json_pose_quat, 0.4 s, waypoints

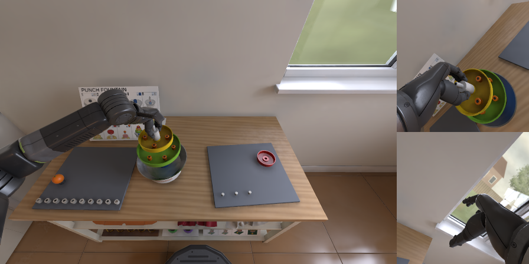R 496 -400 1480, 50 0 -87, 87 0 50, 96, tips 15 -12 123, 24 106 124, 6 106 126, -10 41 66, -21 39 60. L 501 166 1018, 2 1 -100, -97 26 -2, 24, tips 15 -27 124, 24 -65 125, 6 -66 125, -10 -43 56, -22 -41 51. Base. Head 0 46. Camera 74 -1 1461, 69 0 -72, 0 -100 0
{"right": {"position": [0.496, -0.400, 1.480], "rotation": [0.181, 0.683, 0.683, 0.184], "gripper": 0.096, "thumb": [0.015, -0.012, 0.123], "index": [0.024, 0.106, 0.124], "middle": [0.006, 0.106, 0.126], "ring": [-0.010, 0.041, 0.066], "little": [-0.021, 0.039, 0.060]}, "left": {"position": [0.501, 0.166, 1.018], "rotation": [0.013, -0.610, 0.792, -0.002], "gripper": 0.024, "thumb": [0.015, -0.027, 0.124], "index": [0.024, -0.065, 0.125], "middle": [0.006, -0.066, 0.125], "ring": [-0.010, -0.043, 0.056], "little": [-0.022, -0.041, 0.051]}, "base": [0.000, 0.000, 0.000], "head": [-0.001, 0.803]}

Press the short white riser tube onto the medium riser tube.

{"right": {"position": [0.497, -0.400, 1.480], "rotation": [0.180, 0.684, 0.683, 0.184], "gripper": 0.095, "middle": [0.006, 0.107, 0.126], "ring": [-0.010, 0.041, 0.065], "little": [-0.021, 0.039, 0.059]}, "left": {"gripper": 0.036, "thumb": [0.015, -0.019, 0.124], "index": [0.023, -0.073, 0.125], "middle": [0.006, -0.073, 0.125], "ring": [-0.010, -0.042, 0.060], "little": [-0.022, -0.041, 0.053]}}
